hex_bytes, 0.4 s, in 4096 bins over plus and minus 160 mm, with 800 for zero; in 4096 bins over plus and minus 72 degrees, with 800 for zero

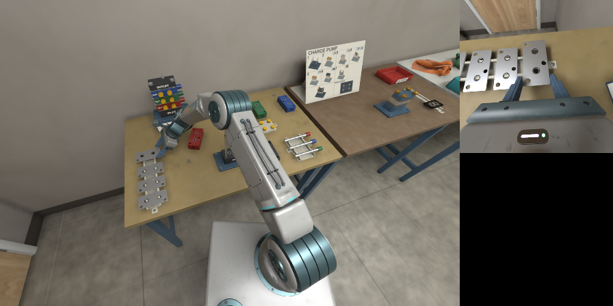R -345 691 526, -67 71 -23, -33 0 94, 57. Base. Camera 734, 0 80 59, 100 0 0

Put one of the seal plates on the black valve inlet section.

80E78F3CF80180B80592C800800800
